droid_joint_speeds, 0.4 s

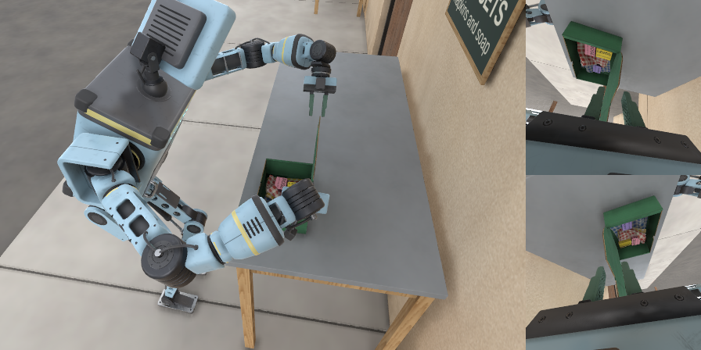R joints 116 45 -68 80 116 -84 -49, 590 -200 258, 4 65 -76, -100 6 1, 30. L joints 118 46 -72 77 118 -84 -53, 593 214 255, 3 -64 -77, 100 5 -1, 31. Torso joints 387. Base. Camera 583 -818 973, -12 69 -71, 98 17 0

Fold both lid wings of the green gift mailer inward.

[0.00, -0.13, 0.01, -0.21, 0.01, -0.09, -0.18, 0.73, 0.00, -0.13, 0.00, -0.21, 0.01, -0.10, -0.17, 0.71, 0.000, 0.000, 0.000, 0.000]
